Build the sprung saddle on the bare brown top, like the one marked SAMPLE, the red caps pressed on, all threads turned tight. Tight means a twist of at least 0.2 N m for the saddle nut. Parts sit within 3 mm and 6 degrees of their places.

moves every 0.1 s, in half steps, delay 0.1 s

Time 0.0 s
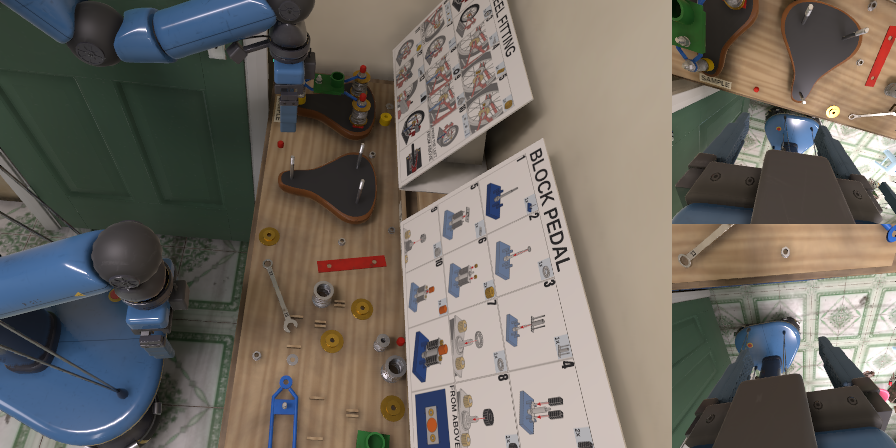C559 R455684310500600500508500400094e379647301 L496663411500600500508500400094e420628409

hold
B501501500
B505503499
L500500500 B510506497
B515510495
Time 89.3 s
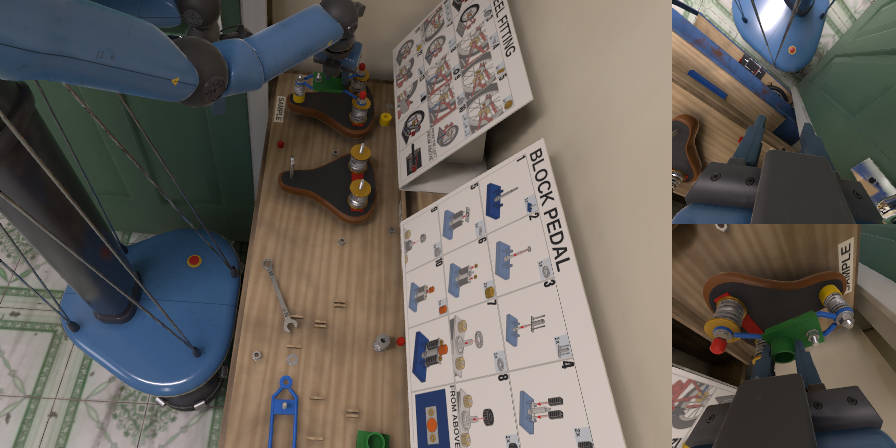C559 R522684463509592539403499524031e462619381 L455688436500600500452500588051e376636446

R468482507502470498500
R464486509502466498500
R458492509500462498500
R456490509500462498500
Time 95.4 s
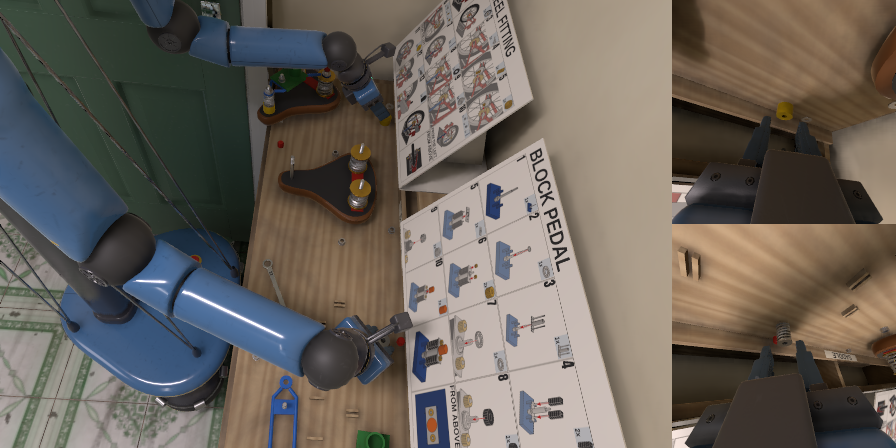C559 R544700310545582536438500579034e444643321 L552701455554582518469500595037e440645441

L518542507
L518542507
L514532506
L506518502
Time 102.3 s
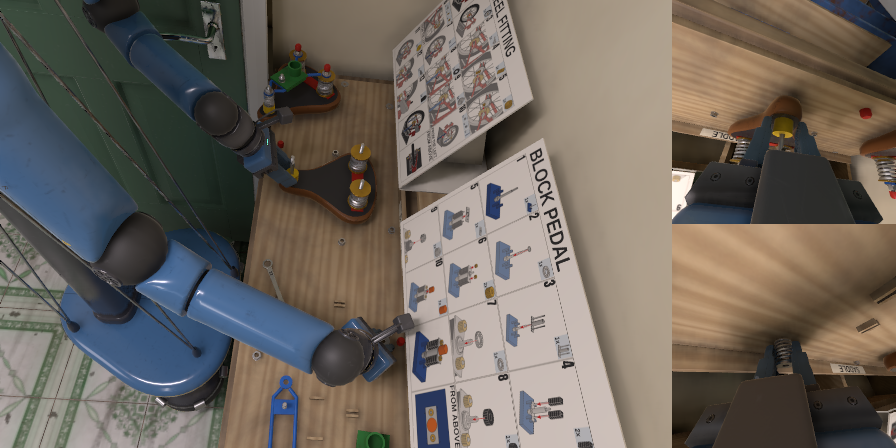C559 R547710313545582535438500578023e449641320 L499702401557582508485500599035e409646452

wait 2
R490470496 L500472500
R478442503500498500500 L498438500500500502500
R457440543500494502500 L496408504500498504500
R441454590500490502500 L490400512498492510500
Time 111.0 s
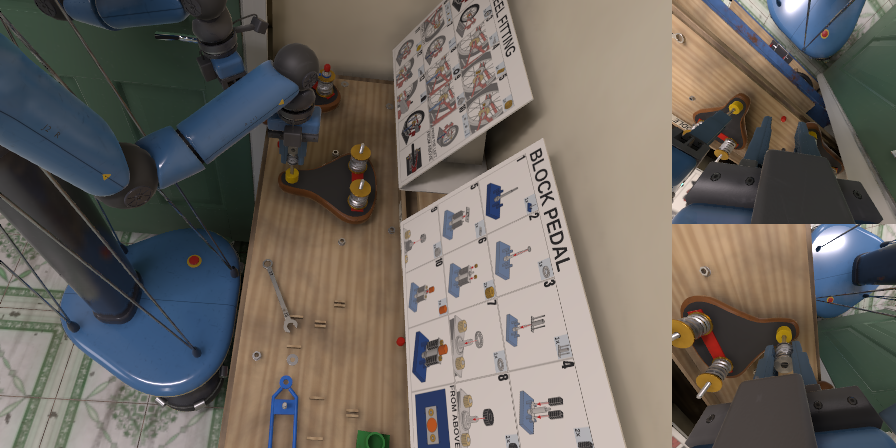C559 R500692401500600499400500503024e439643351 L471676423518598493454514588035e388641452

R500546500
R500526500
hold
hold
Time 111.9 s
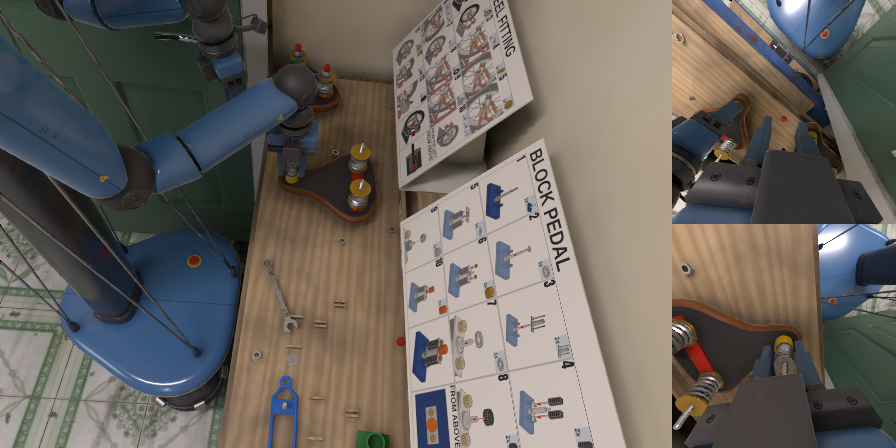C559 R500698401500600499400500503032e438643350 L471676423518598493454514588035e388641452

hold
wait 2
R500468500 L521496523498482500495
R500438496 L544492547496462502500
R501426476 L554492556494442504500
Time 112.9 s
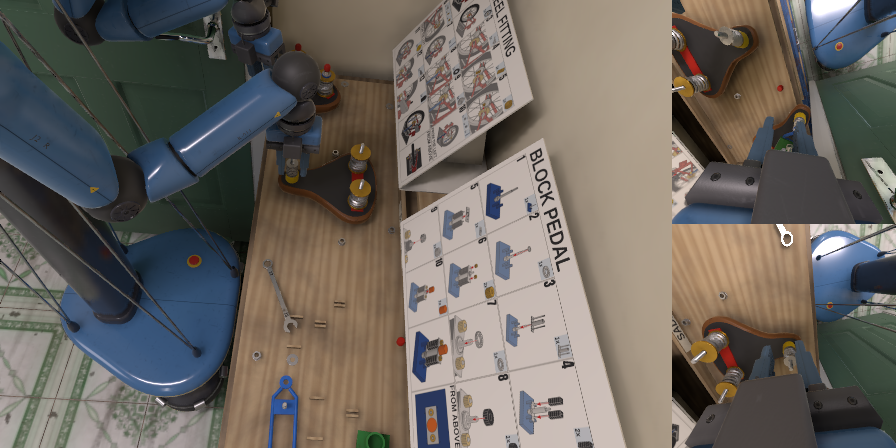C559 R501683383500600500400500503032e434645343 L487674440517599498408517536030e403646440

R502518368498498500500 L539498543494420500500
R502518368 L537498543494420500500
R502518368 L537498543494420500500
R502518368 L537498541494420500500
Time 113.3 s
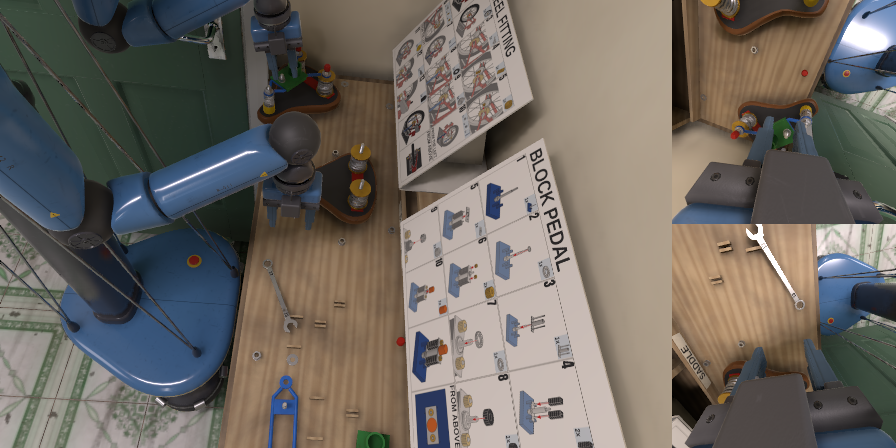C559 R501687354500600500400500502055e426647335 L495673449516599504404516476030e413647440

R504518368500498500500 L537498539494422498500
R504518368 L535500537494422498500
R502518368 L533500537496420496500
R502518368 L533500539496420496500
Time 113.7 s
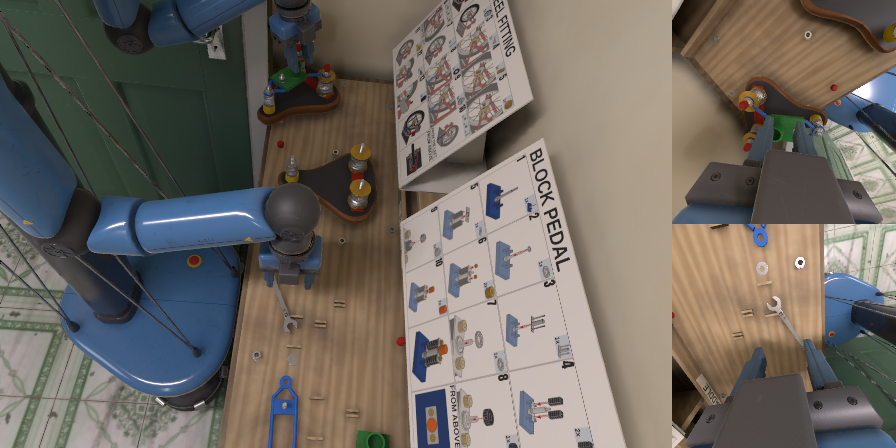C559 R502691326500600501400500502055e424647332 L503673458514599508436515425030e423648441

R502518368 L533500537496422496500
R502518368498498500500 L535502537496422496500
R504518368 L535506537496420494500
R504518376 L533510539498420492500
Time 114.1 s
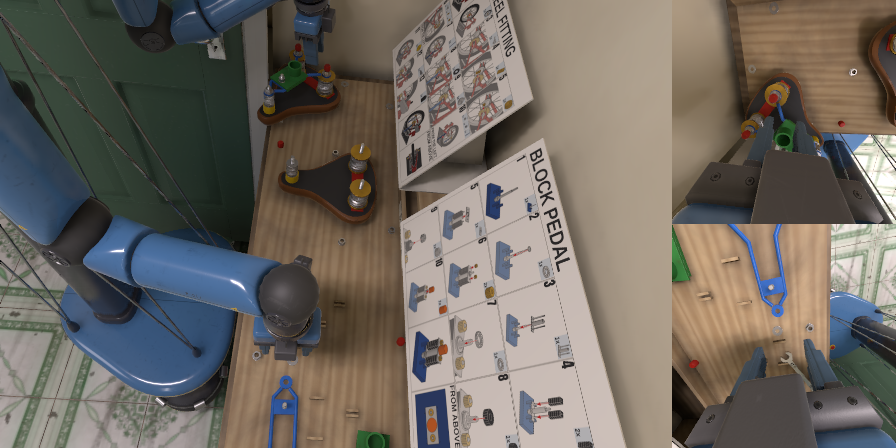C559 R503694298500600501400500501055e430647327 L511674466511599512490513401030e432647443

R502518388 L533512539498420492500
R499528420 L533516537498422492500
R501538454 L533520537498422492500
R499530482 L533526537498420492500
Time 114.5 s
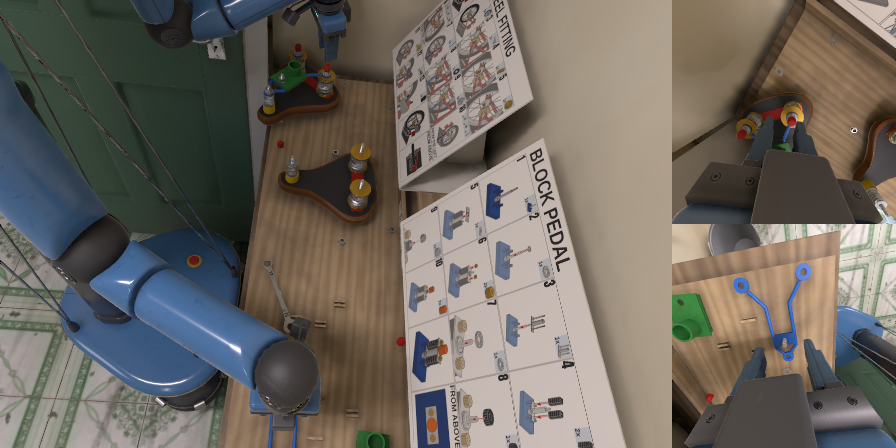C559 R503701280500600501400500501055e435645322 L518678474508598516548510413030e440645446

R500514496 L533534537500420490500
R500504500 L531542537500422490500
L531550537500422490500
L533556537502424490500
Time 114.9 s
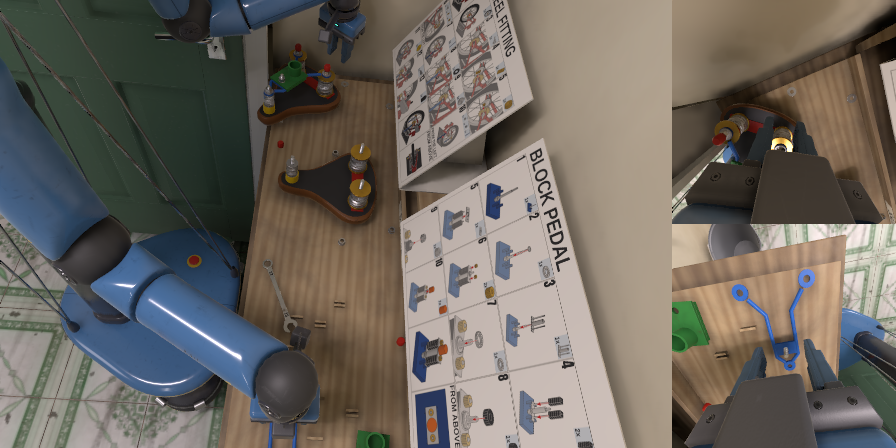C559 R503703279500600500400500501055e435645321 L525687483503598519589505456030e448643449

L531562535502432490500
L525562529502448492500
R500500500 L515558520500466494500
L506538510500484496500
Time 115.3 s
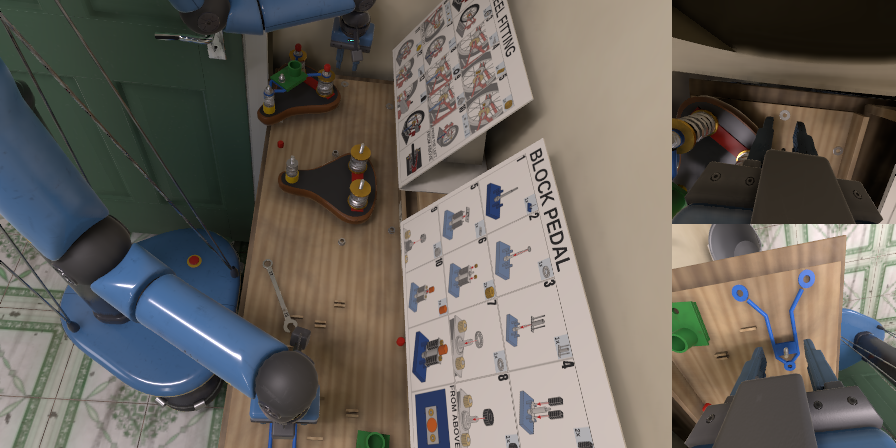C559 R503703279500600500400500501055e435645321 L531701489500598520600501495030e455640452

L500516504
hold
hold
L500500498500500500500
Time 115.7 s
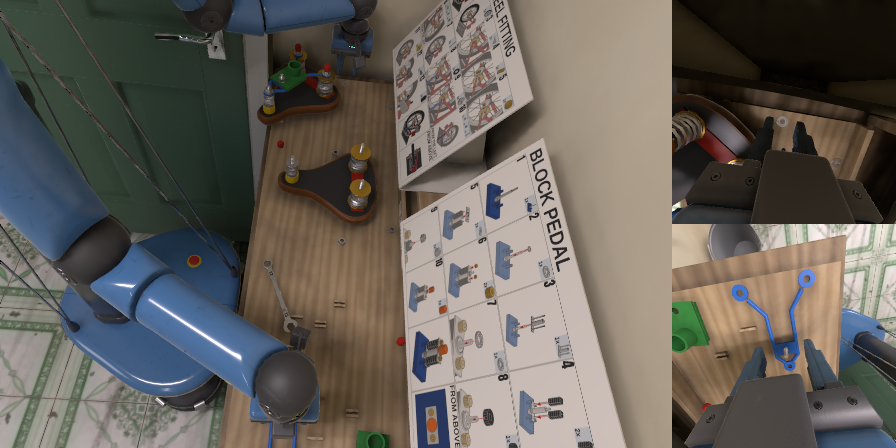C559 R503703279500600500400500501055e435645321 L531703490501598521600500497030e455640452

hold
hold
hold
R500526500
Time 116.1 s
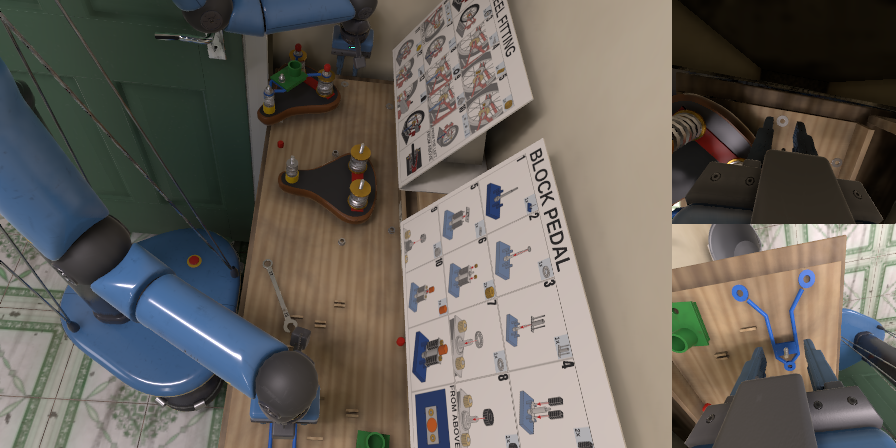C559 R503703279500600500400500501055e435645321 L531703490501598521600500497030e455640452

R500550500
R498550502500498500500
R500536500
R500518500
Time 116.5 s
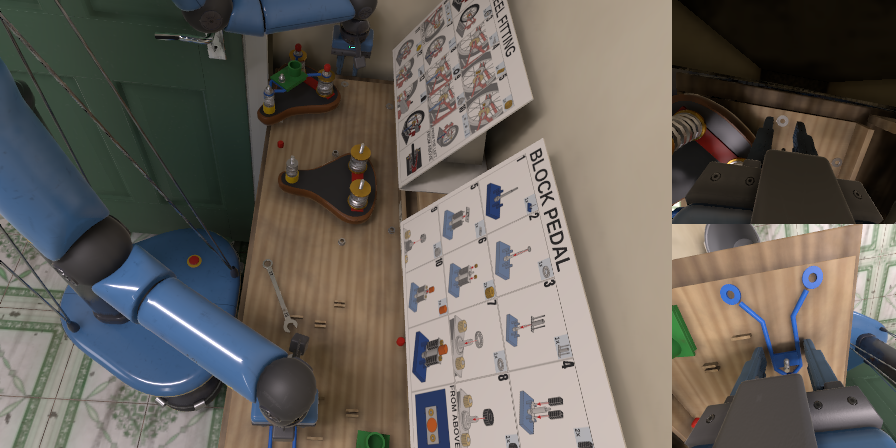C559 R503713279500600500400500500055e436645321 L531703489501598521600500497030e455640452

R500504500
hold
R498500500500500500481
hold
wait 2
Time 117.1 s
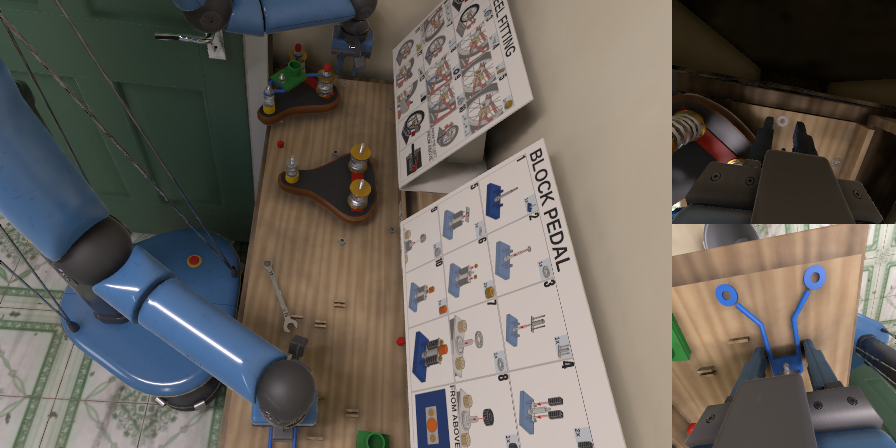C559 R503713279500600500400500500055e436645321 L531703489501598521600500497030e455640452

hold
hold
hold
hold
R502468510500498500500
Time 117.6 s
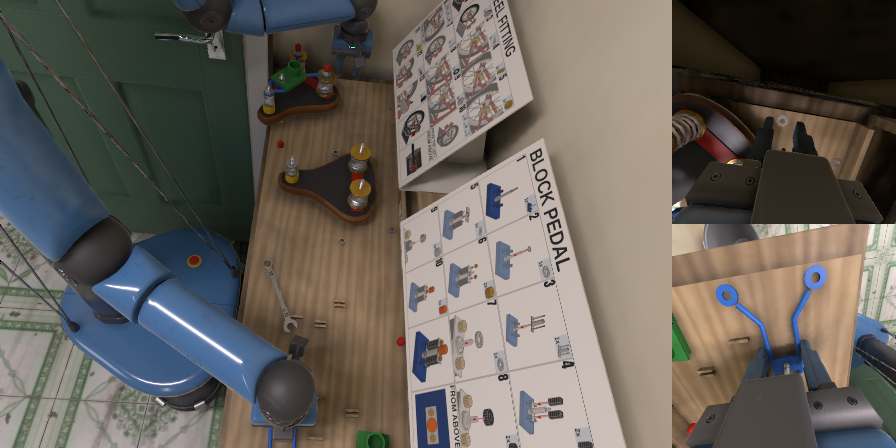C559 R503713279500600500400500500046e436645321 L531703489501598521600500497030e455640452

R505440526500492500500
R510438568500480500500
R516450612500466500500
R520456629500456500500
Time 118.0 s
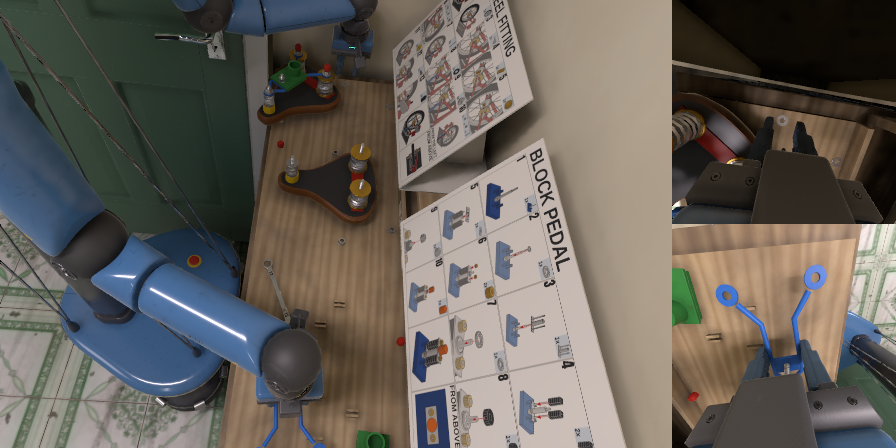C559 R505701293500600499401500485046e432646326 L531703489501598521600500497030e455640452

R522460633500448500500
R522460631502442500500
R520460631502436502500
R520458631502432502500 L500498500
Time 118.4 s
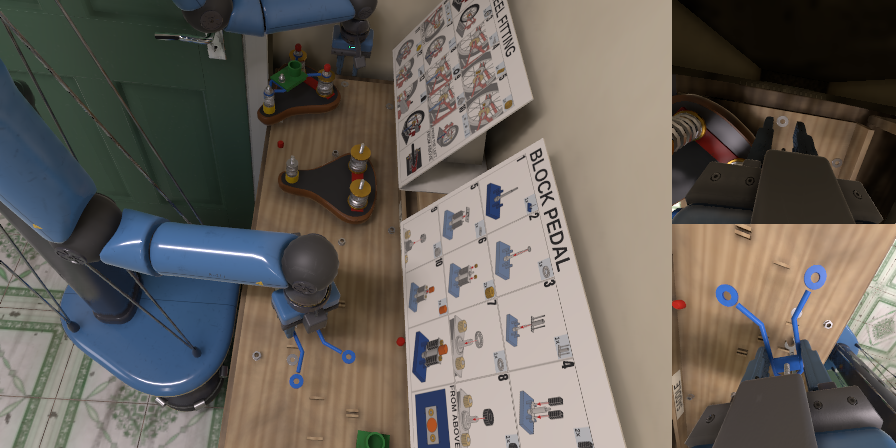C559 R510693322500600499416499445046e431646331 L531703490501598521600500497030e455640452

R522458631502432500500
R522458631502432500500
R522460633500434500500
R522468635500438500500
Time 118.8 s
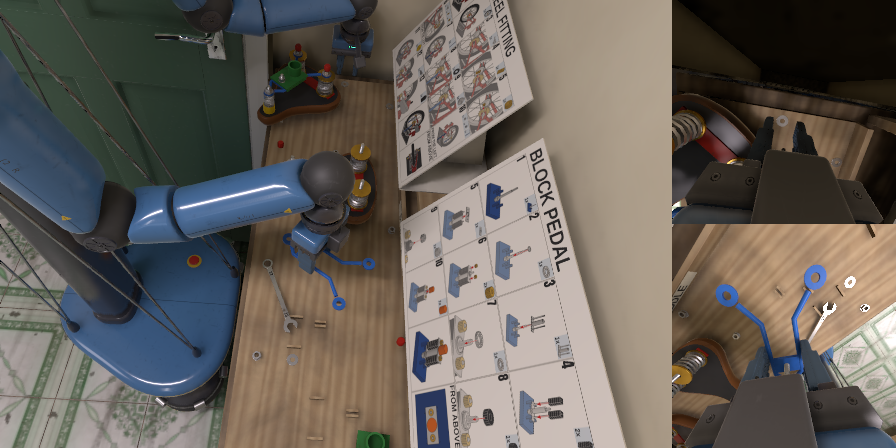C559 R514684351500600499454499411046e438645337 L531703490501598521600500497030e455640452

R522478635502442500500
R522488631502452500500
R520498621500462500500
R517504599500472500500
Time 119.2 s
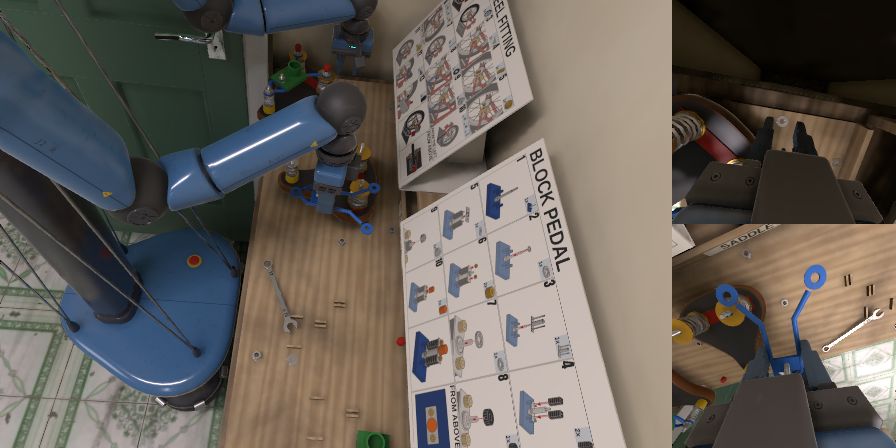C559 R519681379500600499489499401046e448641347 L531703490501598521600500497030e455640452

R512506574502482500500
R507504544
R505502518
hold
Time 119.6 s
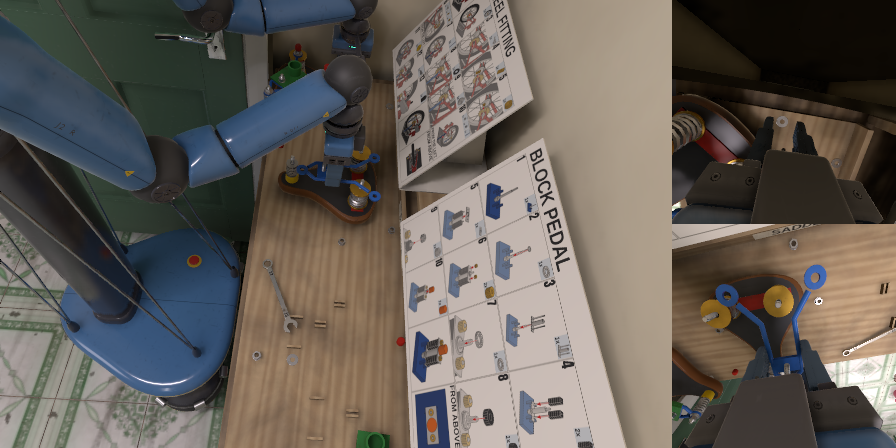C559 R520682390500600499497499400046e452639352 L531703490501598520600500497030e455640452

R500500500500498500500
hold
hold
hold
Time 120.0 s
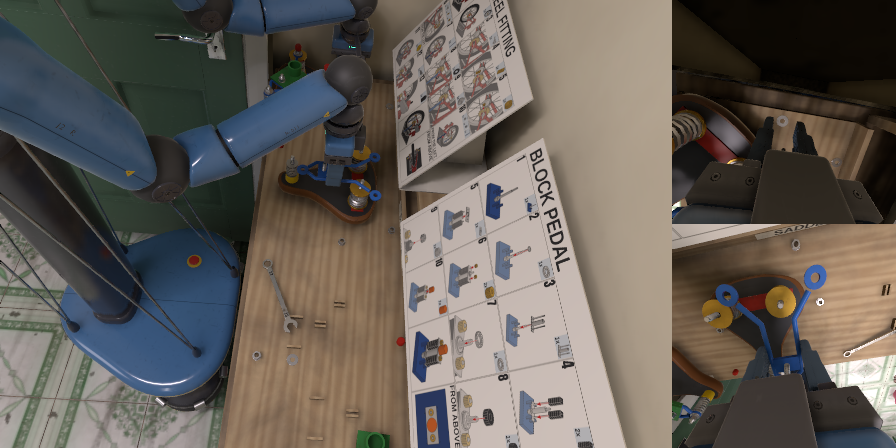C559 R520682390500600499498499400046e452639352 L531703490501598521600500497030e455640452

R489498520 L500524502
R477498541 L500546506
R476500547 L498546506
R477500545 L498534506500500500485
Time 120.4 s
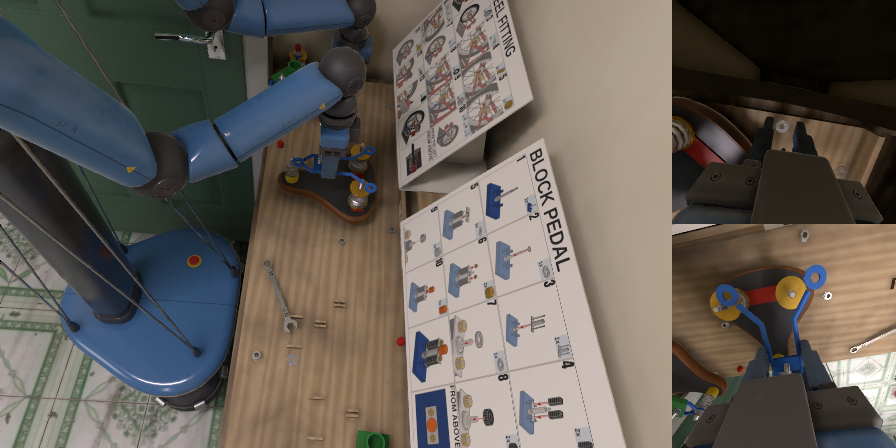C559 R517683396500600499498499400046e451638354 L531710490500598520600500497030e456639453

R485502529 L500518504
R494504512
R498506502
R500508498
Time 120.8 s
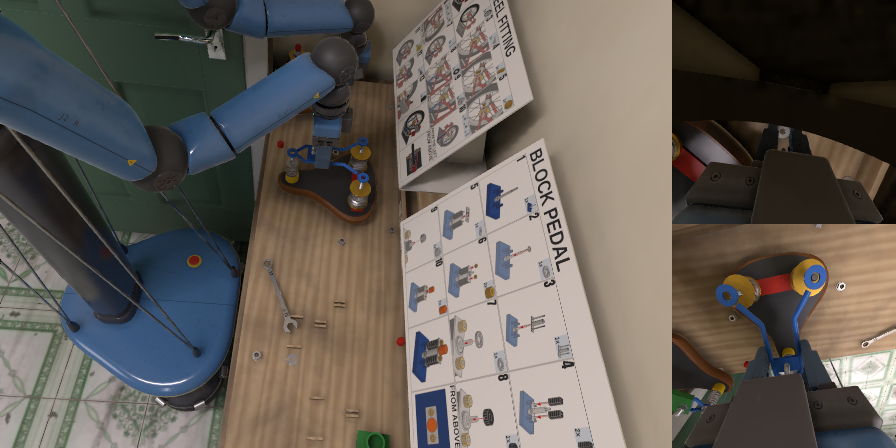C559 R515684401500600499498499400046e450638356 L531713491501598520600500497019e457639453

R500508498
R500508500 L498500500500500500496
R500508502
R500508500
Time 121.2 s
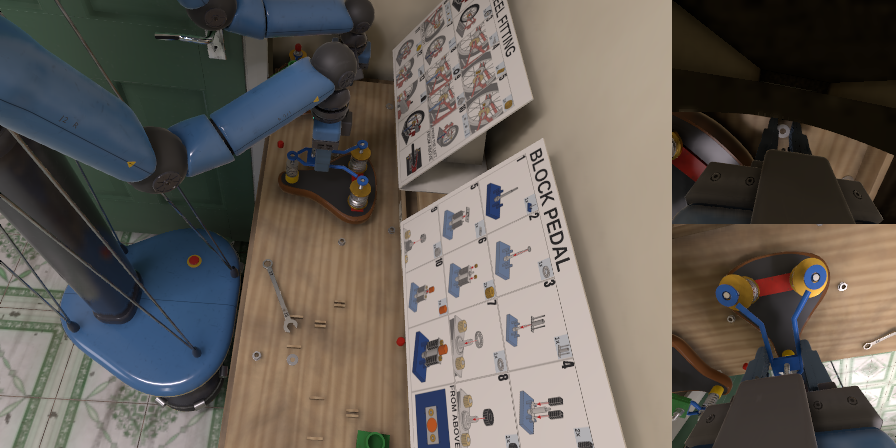C559 R515686400500600499498499400046e450638356 L531713491501598520600500497019e456639453

R500504500
hold
hold
R500514500
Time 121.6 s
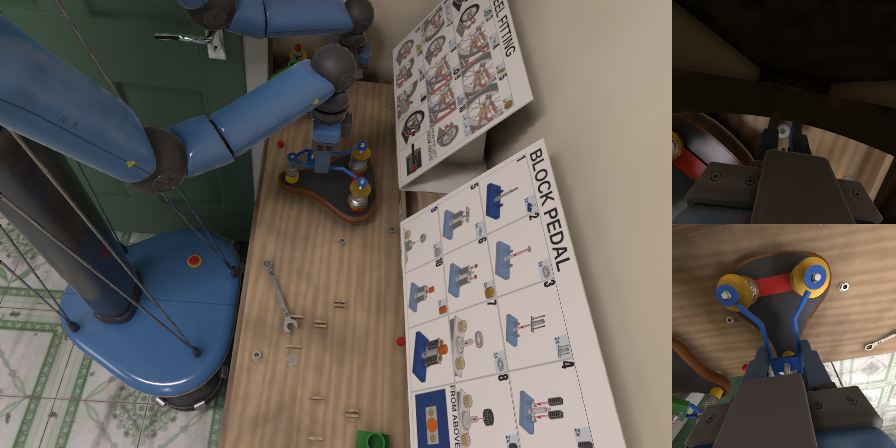C559 R515687400500600499498499400046e450638356 L531713491501598521600500497019e456639453

R500528500
R498522500
hold
hold
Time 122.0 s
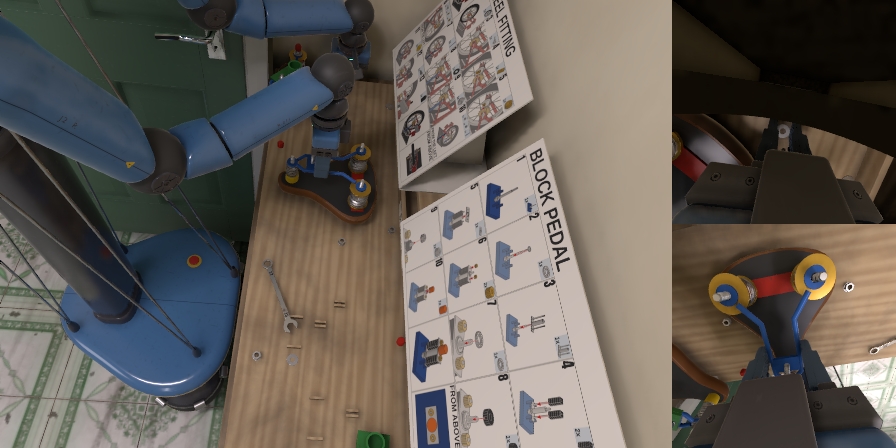C559 R515691400500600499498499400046e450639355 L531713491501598521600500497019e456639453

R500500500500498500510
R500500500500498500507
hold
hold
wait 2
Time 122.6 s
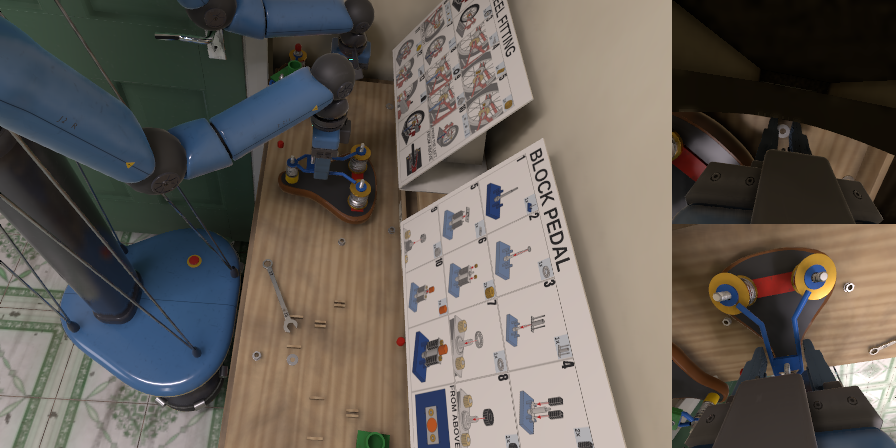C559 R515691400500600499498499400053e450639355 L531713491501598520600500497019e456639453

hold
hold
R500470498500502500500 L500470494
R498442488500506500500 L501440484
R494442448500516500500 L502424452500502500500
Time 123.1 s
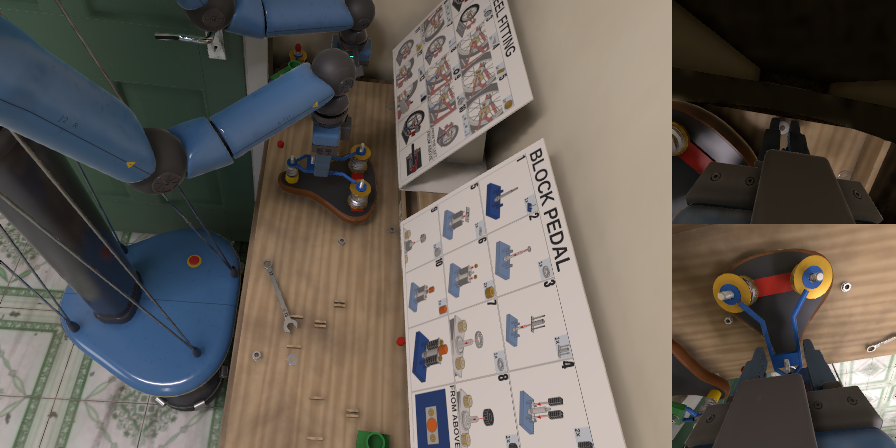C559 R515685400500600499496499400053e450639355 L531706490501598521600500497015e455640452

R492468432500518500500 L502438440500504500500
R495488458 L501468464
hold
hold
